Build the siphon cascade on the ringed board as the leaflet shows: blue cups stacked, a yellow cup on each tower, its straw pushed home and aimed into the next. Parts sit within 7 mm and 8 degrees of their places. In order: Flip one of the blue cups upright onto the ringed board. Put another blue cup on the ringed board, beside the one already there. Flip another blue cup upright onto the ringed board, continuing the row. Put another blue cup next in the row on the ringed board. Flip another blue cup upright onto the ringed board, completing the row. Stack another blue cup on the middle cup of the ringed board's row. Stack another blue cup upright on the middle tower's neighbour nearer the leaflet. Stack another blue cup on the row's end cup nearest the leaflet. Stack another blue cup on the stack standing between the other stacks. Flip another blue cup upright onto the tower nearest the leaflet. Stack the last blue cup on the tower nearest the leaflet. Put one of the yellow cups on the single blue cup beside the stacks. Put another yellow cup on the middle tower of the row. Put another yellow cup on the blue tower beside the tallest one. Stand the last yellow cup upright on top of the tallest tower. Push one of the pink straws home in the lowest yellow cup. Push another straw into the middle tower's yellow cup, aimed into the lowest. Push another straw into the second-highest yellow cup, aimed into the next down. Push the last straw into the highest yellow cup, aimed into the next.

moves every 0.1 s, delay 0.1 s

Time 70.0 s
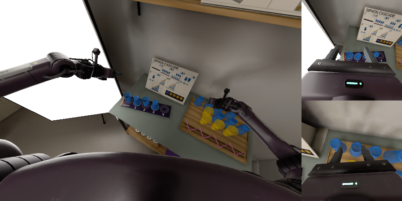C556 R623668362519576563596500472060e613592245 L442605374529566569592499462078e372544270

R502507498
hold
hold
hold
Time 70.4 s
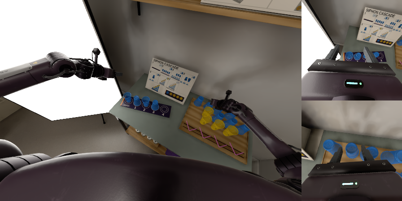C556 R626671362520575563595500470060e612592245 L442605374529566569592499462078e372544269

hold
R499499499
hold
hold
R499499499
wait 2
R500502501
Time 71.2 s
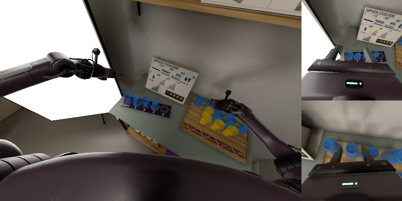C556 R626671362520575563595500470060e612592245 L442605374529566569592499462078e372544270

R500506503500501500500
R500509504
R500511504
R500511502
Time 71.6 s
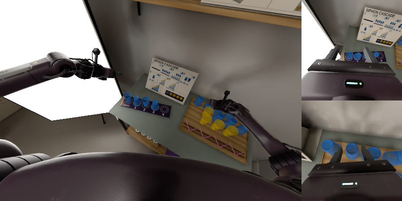C556 R626674364520575563595500469060e611594247 L442605374529566569592499462078e372544270

R500510499 L500499498
R499506498
R500502499
R500500499
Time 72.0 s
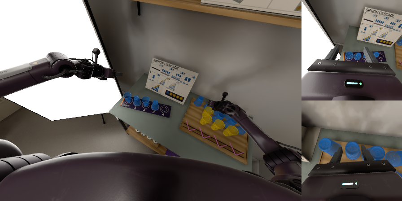C556 R626679364520575563595500469060e608596249 L442605374529566569592499462078e372544269

hold
R500499499500500500488
R500499499
hold
hold
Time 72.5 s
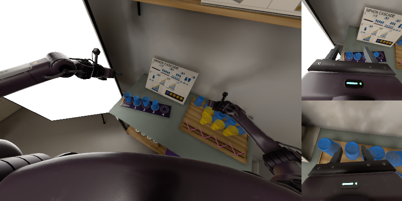C556 R626679364520575563595500469054e608596249 L442605374529566569592499462078e372544269

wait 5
R500500499
R500502499
R499503499
R499504499
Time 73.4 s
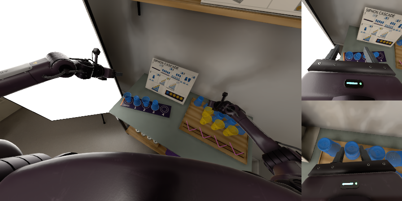C556 R626679364520575563595500469048e608596250 L442605374529566569592499462078e372544269

R500505499
R500505498
R500503498
R500500498
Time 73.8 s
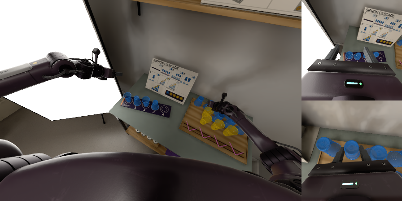C555 R626681365520575563595500469048e607597251 L442605374529566569592499462078e373545270

hold
hold
hold
R500497499 L504500497501501498500
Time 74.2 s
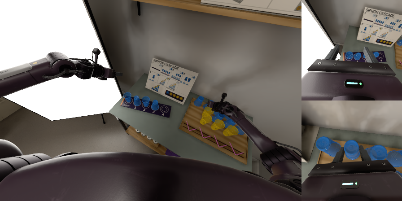C556 R626681364520575563595500469048e607597250 L442605374529566569592499462078e373544269

R500493499 L510502495502504495500
R500486499 L519505492503507492500
R499478499 L526506490504510489500
R499466499 L533508487505512486500
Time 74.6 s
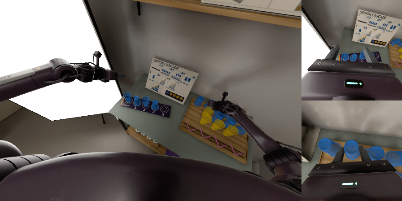C556 R626677364520575563595500469048e608596249 L448607372540561569589492455078e372546268

R498457498501500501500 L536509486505513484500
R490454495504501506500 L538510485505513484500e504506513
R479456492507503512500 L538509484505513485500
R468466488509504519500e509493475 L539508483505513485500
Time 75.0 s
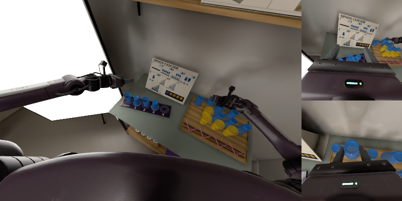C556 R623659363517573566595507468048e615589244 L464611366565544562575477438078e372549270

R458476484511504525500e505497472 L538509483505512484500
R454482482512504527500 L538509484505512484500
R453484481511503528500 L538509484505513485500
R453486480509502529500 L538509483505513485500
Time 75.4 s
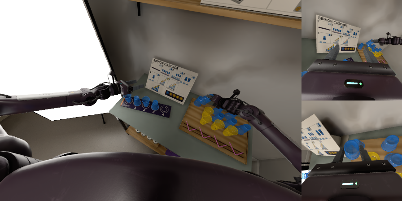C555 R604649356496564577583545467048e619586231 L482615360584523550555467423078e377555279

R453486480508501529500 L538509483505513485500
R452485480507501529500 L538509483505513485500
R452485479506500530500 L537508483505512486500
R453485479504498531500 L536508482504512486500
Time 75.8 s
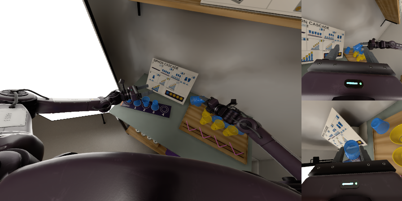C556 R583643348472548583553580472048e618586220 L499620352595499533530463412078e388568289

R453485479503497531500e485517482 L535507482504512486500
R454485479501496532500e483520484 L534507482504512486500
R455485480500494532500e483519488 L533507482504511487500
R461486483499493530500e485517494 L530506483504510488500
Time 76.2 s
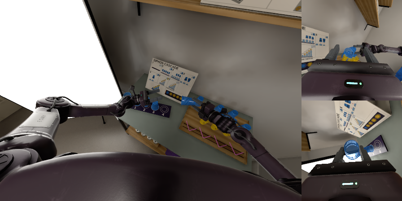C555 R563636339450526583511596476048e612592211 L514623345596477514505465406078e403584294

R466489485498492527500 L527504484503509490500
R476491489499494520500 L520503488502506493500
R485494493499496513500 L512500492501503496500
R492497496 L504499495501501498500
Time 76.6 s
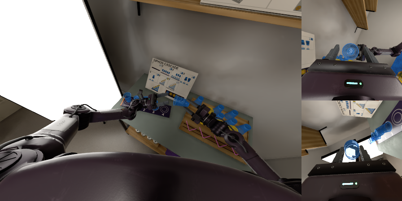C556 R550632334437507577478594474048e606598209 L525625339593464502490469405078e418597293

R497498498500499501500
L499499499500500500500
hold
hold
hold
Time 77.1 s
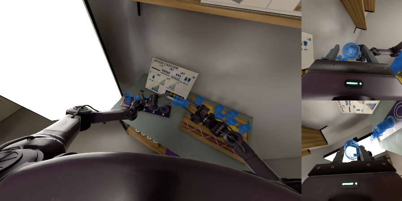C555 R549631334435506576476593473048e606599209 L526625339593464501489470405078e420598293

L498499500
hold
L498499499
hold
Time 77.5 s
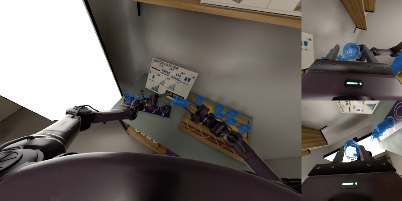C555 R550631334435506576476593473048e606599209 L526625339593464501489470405078e420598293

hold
hold
L504500498
L509501497500501499500
L515503495
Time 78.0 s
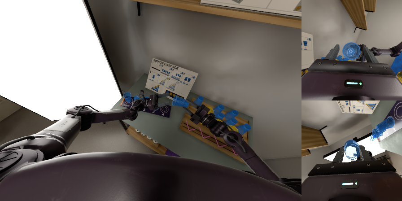C555 R550631334435506576476593473048e606599209 L527625339593463501489470405078e421598293

L519503495
L517503495
L513502496
L507501497
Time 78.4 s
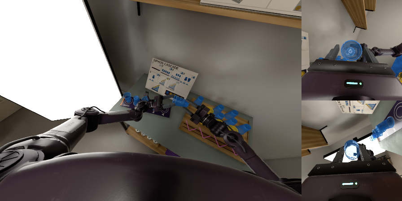C555 R549631334435506576476593473048e605599209 L534627337593463500488470405078e427601292

L503500498
hold
hold
L499499499500500500497
L499499499500500499496
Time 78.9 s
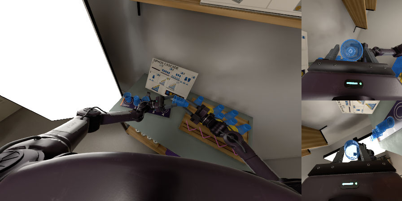C555 R549631333435506576476593473048e605599209 L536627337593463500488470405078e429601292

hold
hold
L499498499501500500497
hold
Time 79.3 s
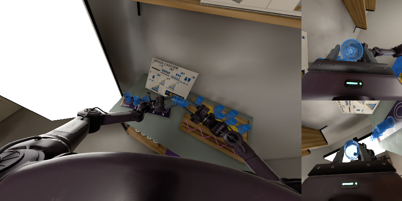C555 R549631334435506576476593473048e605599209 L536627337593462500488470405071e429602292

L499499499500500500497
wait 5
R498499499500500500512
hold
hold
R499499499
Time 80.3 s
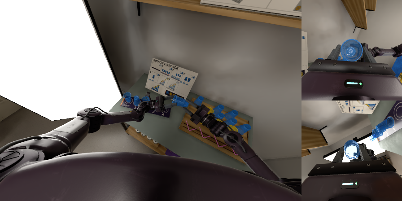C555 R549631333435506576476593473048e605599209 L536627337593462500488470405068e429602292

hold
hold
hold
hold
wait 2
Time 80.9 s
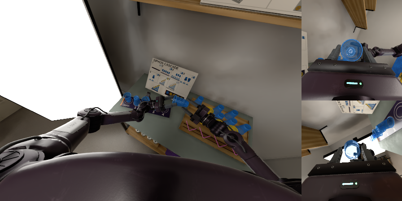C555 R549631334435506576476593473060e605599209 L536627337593462500488470405068e430602292

R500500499 L497498499
R503500498 L495498499
R509501497 L489498501500499501500
R517503495 L482498503500499502500
R526508501501501493500 L482502506498497508500
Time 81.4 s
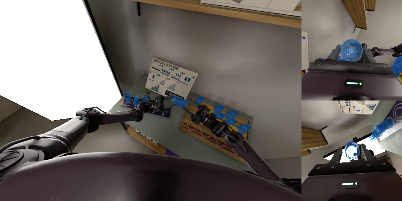C555 R552632333435506576476593473060e606598208 L534627337593463501489470405068e427601292

R534514512504502481500 L487511508496492517500
R537519522505501471500 L490519511495489523500e472460519
R537522528504500466500 L493526512494488526500
R536523531504499464500 L494529512494488527500
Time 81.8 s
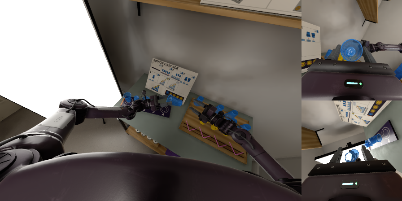C555 R566638338440518578500597477060e612593213 L529631341598485512506464407068e415589298

R534524531503498464500 L494531511495488527500
R533523530502496464500 L494531511495487527500
R533523530500494465500 L494531511494487527500
R532523529499492466500 L494530511494487527500
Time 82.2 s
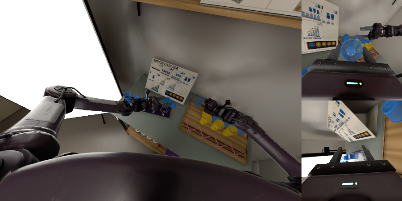C556 R581649352454544577552584483060e616589227 L527645347592526530538466414068e411576303

R531522529498490466500 L493529511494487527500
R530522528496488466500 L493526509494487527500e528486515
R528522526495487466500 L493524507495488526500
R525520521494485467500 L494520507495488524500
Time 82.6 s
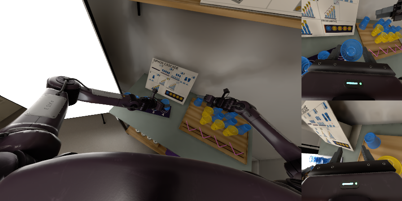C556 R596660365471566569588546492060e614589245 L524658351566562542565480427068e418570308

R520518515492485469500 L495517505495489521500
R514515510493488477500 L497514504497492516500
R506513504496493487500 L500512504499496509500
R501509500 L502507503
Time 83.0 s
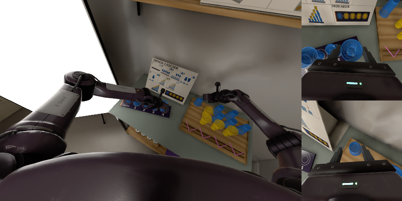C556 R605669373490581558599504511060e609587261 L522667354537581546579499439068e432569311

L501502500
R499498498500500500500
R498498498
hold
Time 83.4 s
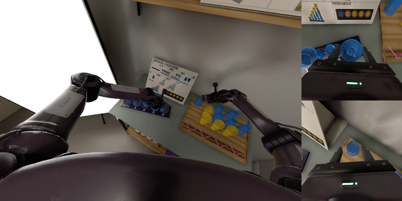C556 R606672373492582556599500513060e607587263 L523669355534582546580501440068e435570311

hold
R499499499
hold
R498498499
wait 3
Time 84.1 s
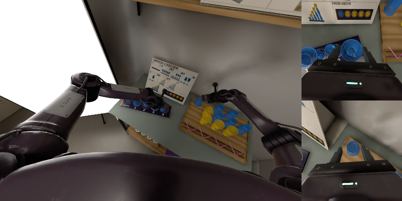C556 R606672373492582556599500513060e607587263 L523669355534582546580501440068e435570311

L501503503
L505507507499500500500
L509511510
L510514512
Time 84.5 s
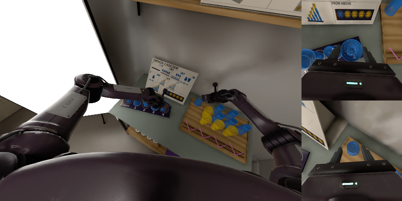C556 R606671373492582556599500513060e607587263 L525671358534583545580500440068e438571311

L507514510
L503513505
L500509501
L499506499
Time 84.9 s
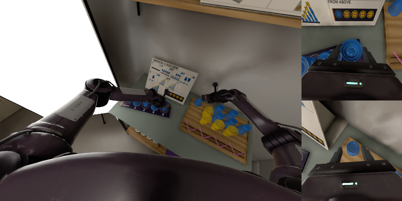C556 R606672373492582556599501513060e607587263 L528678361534583545580500440068e444576309

L499503499
L499501499500500500509
hold
R499499499
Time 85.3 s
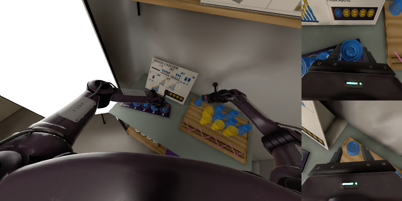C556 R606672373492582556599500513060e607587263 L528679362534583545580500440068e445577309

hold
hold
L499499499
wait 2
R499501500
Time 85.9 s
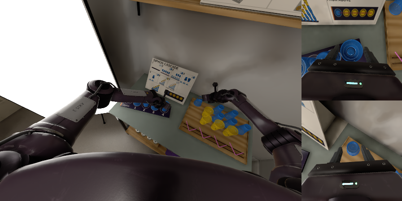C556 R606672373492582556599501513060e607587263 L528679362534583545580500440077e445577308

R499505502500500499500
R499508504
R499511504
R499511502
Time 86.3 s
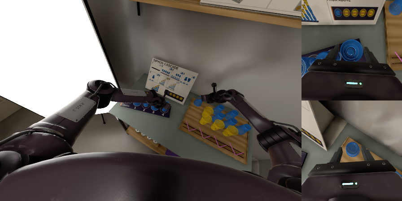C556 R606675375493583556599500513060e605588265 L528679362534583545580500440077e445577308

R499508499
R499505498
R499503498
hold
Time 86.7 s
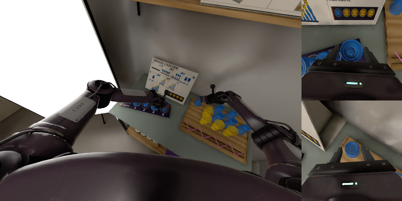C556 R606679375493583556599500513060e603589267 L528679361534583545580500440077e445577308

hold
R498498499500501500487
hold
hold
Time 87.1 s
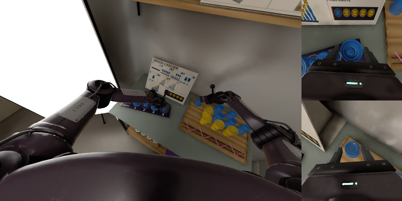C556 R606679376493583556599500512060e602590268 L528679361534583545580500440077e445577308

hold
hold
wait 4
R499500498
R499501498
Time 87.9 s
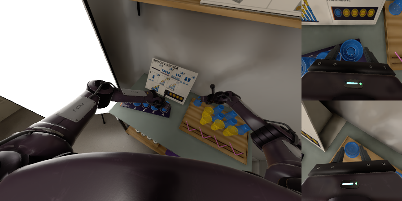C556 R606679376493583556599500512047e602590268 L528679361534583545580500440077e445577308

R499503498
R499504499
R498504499
R498504498
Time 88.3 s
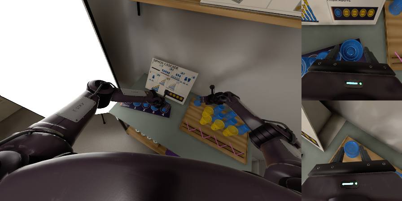C556 R606681376493582556599500512048e601590269 L528679362534583545580500440077e446577309

hold
R499500498
hold
R499498499
hold
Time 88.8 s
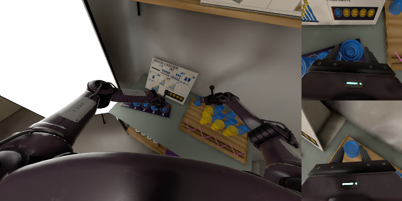C556 R606682376493582556599500512048e601590269 L528679362534583545580500440077e446577308

hold
hold
R498496498 L499497499
R498492498 L499493499
R499485498 L498486499
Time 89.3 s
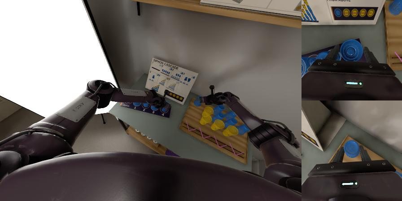C556 R606681376493583556599500512048e601590268 L528679361534583545580500440077e445577308

R497478497500498499500 L497479499500499499500
R486470494500492499500 L489472501502498499500
R474466489499484500500 L478466503504496498500
R462468486498480500500 L469464504504495498500
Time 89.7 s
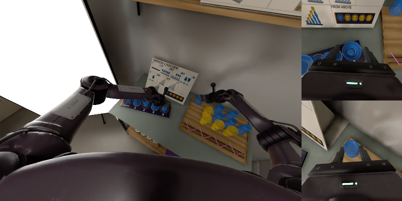C556 R603672374491583556598499518048e606587265 L526671362534582546581500441077e440572310

R454473486499479500500 L464466505503495498500e465479501
R450478489500483500500e500498502 L462468505503496498500e465478499
R449481493500488500500e496502505 L461470504503497499500
R448484495500492500500e493504508 L460470504502497499500
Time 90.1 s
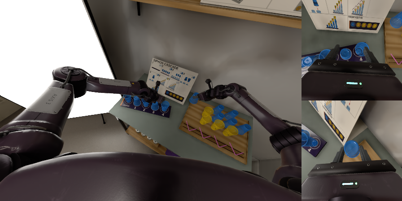C556 R586661370476583550589499545048e611583262 L512655364533578553585501447077e424563311

R448486496500494500500 L460470505502497499500
R447487497500496501500 L460470505502498499500
R447488498500498501500 L460471504502498499500
R447489498500499500500 L459471504502498499500
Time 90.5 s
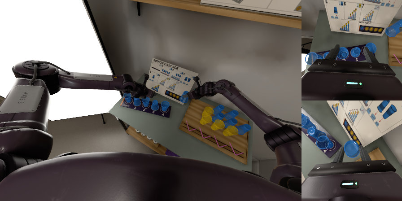C556 R563655368471583547585499553048e608585265 L494642367532576557587501450077e407554306

R448489499500499500500 L460471504501498499500
R448489499500498500500 L460471504501498499500
R448490499500498500500 L460471504502498499500
R447492499500498500500 L460471504502498499500e475487474
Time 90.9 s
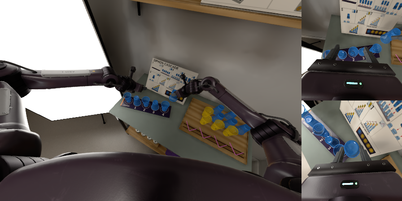C556 R540650368470583546584500555048e601587272 L477629369531574560588501453077e392548296

R447493499500497500500 L460471504502498499500
R448495500501496500500 L460471504502498499500
R449498500501494501500 L460472504502498499500
R453500500501493501500 L464473504502497499500
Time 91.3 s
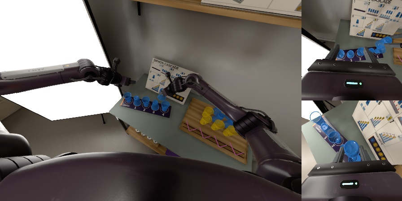C556 R517647369468583545581499559048e590590280 L459617371531571563590501456077e380544282

R458502500501493501500 L469476503502497498500
R471505500 L478483503503497498500
R485506500500498500500 L487489502503497499500
R495504500 L495494501502498499500
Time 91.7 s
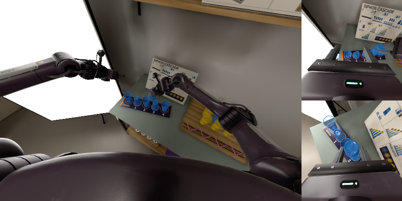C556 R499649369464583543576499565048e580590286 L445607373530568567592499460077e375544272

L499497500
hold
hold
hold
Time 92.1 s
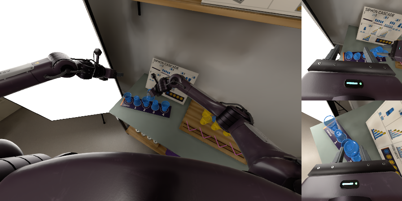C556 R497650370463583542575499566048e578590287 L443606374529567569592499461077e373545270

hold
R502499498 L502499498
L503499498
hold
hold
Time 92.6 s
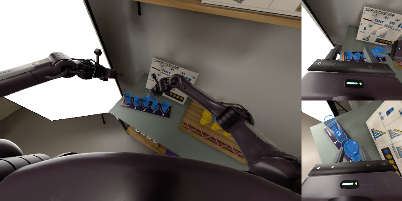C556 R498650369463583542575499566048e578590286 L444606373529567569592499461077e373545270

R501499499
hold
R498500499
R494502500
R488505501
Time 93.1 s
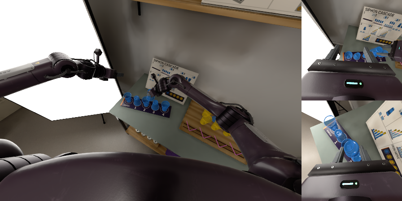C556 R497650370463583542575499566048e578590287 L444606373529567569592499461077e373545270

R483508503
R481510503
R485510502
R491510500
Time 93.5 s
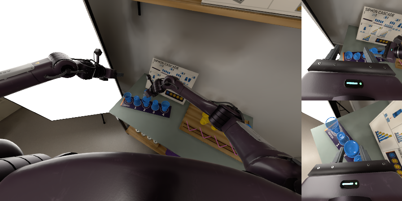C556 R489655371463583542575499566048e571591289 L444606373529567569592499461077e374545270

R497509499500500501500
R500508498
R502506499
R501503499
